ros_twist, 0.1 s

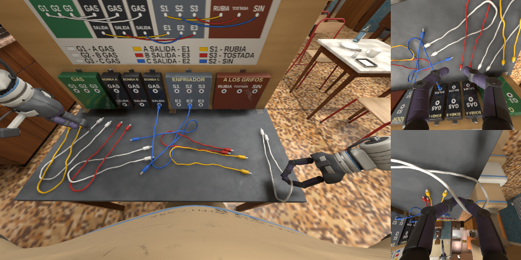R 229 -325 91, -1 60 -80, -100 0 1, 0, tips 0 -3 145, 0 7 146. L 338 362 245, 20 -4 -98, 17 99 0, 27, tips 0 22 146, 0 -22 147. Base. Head 0 54. Camera 91 -1 569, 59 0 -81, 0 -100 0

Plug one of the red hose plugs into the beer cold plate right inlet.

right_twist: {linear: {x: -0.036, y: 0.003, z: -0.150}, angular: {x: 0.13, y: -0.02, z: -0.03}}
right_gripper: {position: 0.000}
right_thumb: {thumb_x: 0.000, thumb_y: 0.000, thumb_z: 0.000}
right_index: {index_x: 0.000, index_y: 0.000, index_z: 0.000}
left_twist: {linear: {x: 0.000, y: 0.000, z: 0.000}, angular: {x: 0.00, y: 0.00, z: 0.00}}
left_gripper: {position: 0.027}
left_thumb: {thumb_x: 0.000, thumb_y: 0.000, thumb_z: 0.000}
left_index: {index_x: 0.000, index_y: 0.000, index_z: 0.000}
cmd_vel: {linear: {x: 0.000, y: 0.000}, angular: {z: 0.00}}
head: {pan: 0.00, tilt: 0.00}
